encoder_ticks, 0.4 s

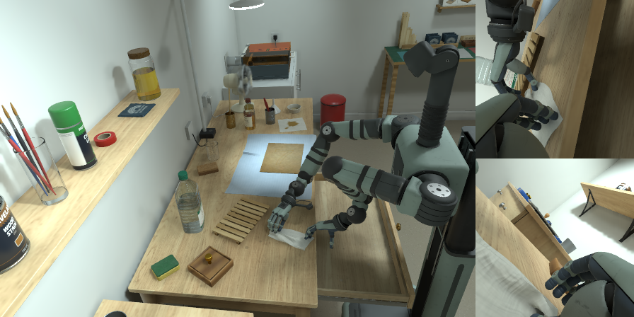R joints 82 22 39 76 -36 -5 -88, 551 9 804, 25 50 -83, 36 74 56, 31, tips 13 19 104, 18 62 105, 3 63 105, -11 62 102. L joints 97 -24 39 119 84 48 41, 379 36 787, 24 26 -94, -92 36 -14, 81, tips 13 10 103, 18 -82 106, 3 -90 105, -11 -90 103. Torso joints 727. Base. Camera 385 1050 1858, 23 -81 -54, -97 -21 -10
2978,2297,2494,2912,1643,1992,1042,31,13,19,104,18,62,105,3,63,105,-11,62,102,3149,1773,2489,3399,3000,2589,2520,81,13,10,103,18,-82,106,3,-90,105,-11,-90,103,727,0,0,2048

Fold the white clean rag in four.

2961,2307,2496,2907,1614,1982,1033,20,12,23,104,18,54,105,3,55,105,-11,55,102,3149,1775,2490,3398,2995,2588,2512,80,12,10,103,19,-82,105,3,-90,105,-10,-89,103,727,0,0,2048
